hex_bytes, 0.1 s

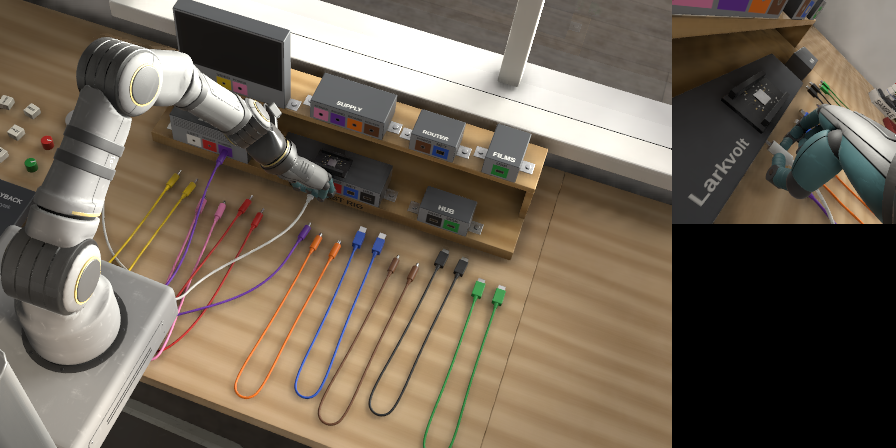R 13 1343 965, 4 99 11, 93 0 -36, 1, tips 15 29 90, 15 46 92, 6 38 53. Base. Camera 2160, 3 83 56, 100 -4 0

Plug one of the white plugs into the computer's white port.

8317EA804800800800FFF80E83C7D780D7D97C0800800800800800800
